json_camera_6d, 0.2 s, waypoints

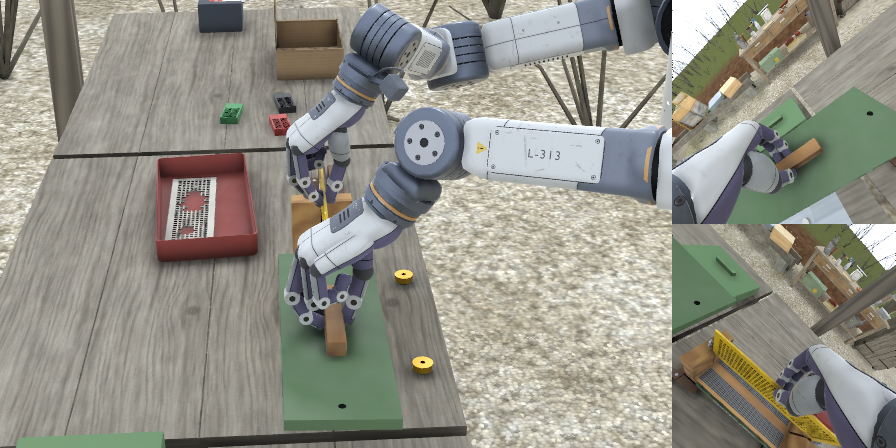R -16 -38 1489, 9 88 47, -97 19 -15, 0, tips 16 40 124, 20 54 124, 5 51 122, -10 40 66, -21 39 60. L -1 93 1186, 2 89 45, 100 -4 3, 14, tips 16 -34 125, 22 -64 124, 4 -64 124, -10 -40 66, -21 -39 59. Base. Camera 850, -1 -89 -45
{"right": {"position": [-0.016, -0.038, 1.489], "rotation": [0.224, 0.443, -0.868, -0.970, 0.187, -0.154], "gripper": 0.000, "thumb": [0.016, 0.040, 0.124], "index": [0.020, 0.054, 0.124], "middle": [0.005, 0.051, 0.122], "ring": [-0.010, 0.040, 0.066], "little": [-0.021, 0.039, 0.060]}, "left": {"position": [-0.001, 0.093, 1.186], "rotation": [-0.048, -0.454, 0.890, 0.999, -0.037, 0.035], "gripper": 0.014, "thumb": [0.016, -0.034, 0.125], "index": [0.022, -0.064, 0.124], "middle": [0.004, -0.064, 0.124], "ring": [-0.010, -0.040, 0.066], "little": [-0.021, -0.039, 0.059]}, "base": [0.000, 0.000, 0.000]}

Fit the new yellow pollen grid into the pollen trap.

{"right": {"position": [-0.016, -0.034, 1.489], "rotation": [0.223, 0.443, -0.869, -0.970, 0.186, -0.155], "gripper": 0.000, "thumb": [0.016, 0.058, 0.116], "index": [0.020, 0.045, 0.121], "middle": [0.005, 0.044, 0.119], "ring": [-0.010, 0.040, 0.066], "little": [-0.022, 0.039, 0.060]}, "left": {"position": [-0.001, 0.092, 1.186], "rotation": [-0.048, -0.454, 0.890, 0.999, -0.036, 0.035], "gripper": 0.000, "thumb": [0.017, -0.059, 0.116], "index": [0.021, -0.052, 0.120], "middle": [0.005, -0.053, 0.119], "ring": [-0.010, -0.040, 0.065], "little": [-0.021, -0.039, 0.059]}, "base": [0.000, 0.000, 0.000]}
